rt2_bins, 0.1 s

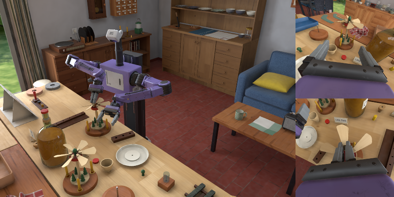R 483 115 996, 63 22 -74, 31 -95 -2, 11. L 608 359 981, 93 25 -27, 26 -97 0, 94. Base. Camera 1530 1360 1852, -72 -52 -47, -58 81 -1

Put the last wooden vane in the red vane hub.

0 128 128 126 128 128 128 236 128 128 128 128 128 128 0 128 128 128
